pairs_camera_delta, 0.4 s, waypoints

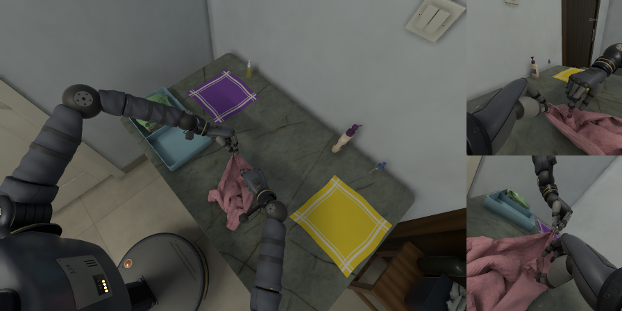R 48 95 846, -17 3 99, -39 -92 -3, 21, tips 15 22 124, 16 72 126, 6 44 74, -10 41 66, -22 39 60. L 3 -14 836, 44 77 47, -90 38 21, 0, tips 15 -44 125, 16 -57 127, 6 -45 63, -10 -43 56, -22 -42 51. Base. Camera 876, -2 -44 -90

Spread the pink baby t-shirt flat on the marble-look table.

R: position x=-5 y=+0 z=+15 rotation rx=+0.0 ry=-0.2 rz=-0.6 grip=-1 thumb thumb_x=+0 thumb_y=+0 thumb_z=+0 index index_x=+0 index_y=+0 index_z=+0 middle middle_x=+0 middle_y=+0 middle_z=+0 ring ring_x=+0 ring_y=+0 ring_z=+0 little little_x=+0 little_y=+0 little_z=+0 | L: position x=+0 y=+0 z=+0 thumb thumb_x=+7 thumb_y=-46 thumb_z=-27 index index_x=+10 index_y=+47 index_z=-29 middle middle_x=+0 middle_y=+0 middle_z=+0 ring ring_x=+0 ring_y=+0 ring_z=-1 little little_x=+0 little_y=+0 little_z=+0 | base forward=+0 left=+0 turn_left=+0.0
